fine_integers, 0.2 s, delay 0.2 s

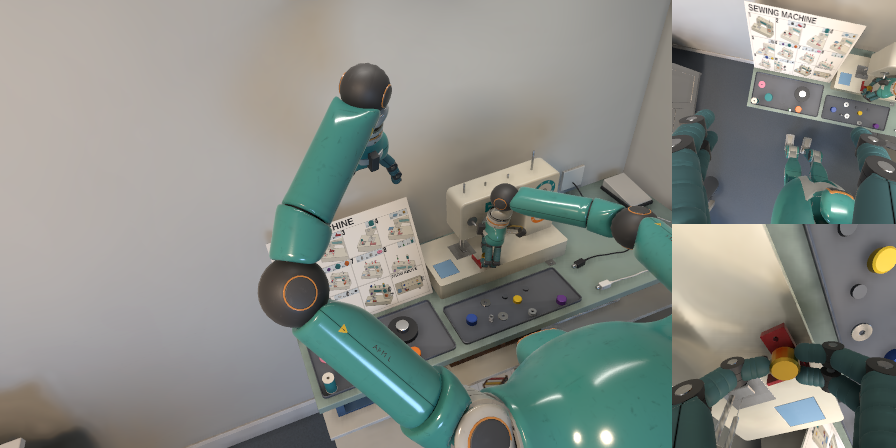R 602 -151 75, 8 15 -99, -92 38 -2, 20, tips 0 -20 130, 12 17 131, -12 17 131. L 423 230 601, 27 6 -96, 14 -99 -2, 126, tips 0 75 145, 12 -74 147, -12 -74 147. Base. Camera -246 401 1136, 75 -13 -65, -30 -94 -17
60202,-15082,7451,-16607,24841,1169,2003,0,-2012,13001,1152,1702,13093,-1151,1699,13095,42321,23013,60123,-30591,-2135,-4328,12610,0,7514,14545,1152,-7407,14654,-1152,-7407,14654,0,0,0

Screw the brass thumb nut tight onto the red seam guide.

60227,-15146,7422,-9343,28249,508,286,0,-1211,12569,1151,1224,12786,-1152,1191,12787,42326,23018,60122,-30592,-2135,-4327,12610,0,7514,14544,1152,-7408,14653,-1152,-7408,14653,-2,-1,-1
